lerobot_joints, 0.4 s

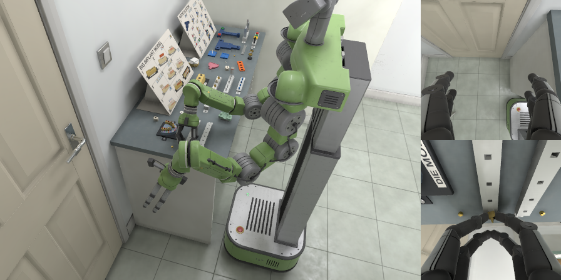R joints -24 -1 44 77 160 132 -14, 468 98 40, 0 50 -87, -100 0 0, 8, tips 18 -10 146, 18 14 147, -18 5 146, -18 -6 146. L joints 47 -11 73 77 127 165 162, 443 460 180, 46 0 -89, 0 -100 0, 126, tips 18 74 147, 18 -74 147, -18 -74 147, -18 74 147. Torso joints 620. Base. Camera 134 1037 1085, 16 -68 -71, -97 -26 3
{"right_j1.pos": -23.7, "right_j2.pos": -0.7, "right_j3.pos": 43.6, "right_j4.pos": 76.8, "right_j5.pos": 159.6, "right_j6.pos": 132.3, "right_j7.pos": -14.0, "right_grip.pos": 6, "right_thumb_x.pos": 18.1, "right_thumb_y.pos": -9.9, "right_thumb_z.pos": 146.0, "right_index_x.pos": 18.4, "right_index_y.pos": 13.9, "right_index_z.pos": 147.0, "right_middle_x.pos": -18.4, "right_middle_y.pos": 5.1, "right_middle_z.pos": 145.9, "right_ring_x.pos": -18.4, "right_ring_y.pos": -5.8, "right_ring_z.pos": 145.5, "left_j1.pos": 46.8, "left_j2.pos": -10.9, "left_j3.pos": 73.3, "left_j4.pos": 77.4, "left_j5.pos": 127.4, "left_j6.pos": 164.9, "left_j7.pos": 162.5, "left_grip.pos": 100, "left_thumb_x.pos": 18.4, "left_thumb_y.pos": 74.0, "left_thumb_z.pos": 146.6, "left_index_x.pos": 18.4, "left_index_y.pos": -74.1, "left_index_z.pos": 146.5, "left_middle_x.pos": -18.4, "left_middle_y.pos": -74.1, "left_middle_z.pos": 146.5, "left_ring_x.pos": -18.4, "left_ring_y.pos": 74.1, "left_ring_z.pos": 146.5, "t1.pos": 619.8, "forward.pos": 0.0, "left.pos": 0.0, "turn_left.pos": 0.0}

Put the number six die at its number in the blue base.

{"right_j1.pos": -23.5, "right_j2.pos": -0.1, "right_j3.pos": 46.7, "right_j4.pos": 76.5, "right_j5.pos": 156.4, "right_j6.pos": 137.3, "right_j7.pos": -15.5, "right_grip.pos": 0, "right_thumb_x.pos": 18.2, "right_thumb_y.pos": 2.7, "right_thumb_z.pos": 140.1, "right_index_x.pos": 18.4, "right_index_y.pos": -8.0, "right_index_z.pos": 137.1, "right_middle_x.pos": -18.4, "right_middle_y.pos": -11.9, "right_middle_z.pos": 136.9, "right_ring_x.pos": -18.4, "right_ring_y.pos": 10.7, "right_ring_z.pos": 136.7, "left_j1.pos": 46.8, "left_j2.pos": -10.9, "left_j3.pos": 73.3, "left_j4.pos": 77.4, "left_j5.pos": 127.4, "left_j6.pos": 164.9, "left_j7.pos": 162.5, "left_grip.pos": 100, "left_thumb_x.pos": 18.4, "left_thumb_y.pos": 74.0, "left_thumb_z.pos": 146.6, "left_index_x.pos": 18.4, "left_index_y.pos": -74.1, "left_index_z.pos": 146.5, "left_middle_x.pos": -18.4, "left_middle_y.pos": -74.1, "left_middle_z.pos": 146.5, "left_ring_x.pos": -18.4, "left_ring_y.pos": 74.1, "left_ring_z.pos": 146.5, "t1.pos": 619.8, "forward.pos": 0.1, "left.pos": 0.1, "turn_left.pos": 0.0}
